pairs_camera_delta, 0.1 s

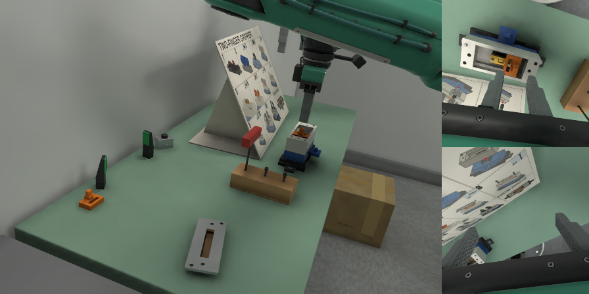R 216 -300 1186, -11 91 41, 67 -23 71, 110. L 201 -77 939, -12 90 41, -29 37 -88, 32. Camera 1217, 12 -91 -41

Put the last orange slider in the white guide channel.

R: position x=+0 y=+0 z=+0 | L: position x=-7 y=-35 z=-37 rotation rx=+1.8 ry=-14.2 rz=-6.4
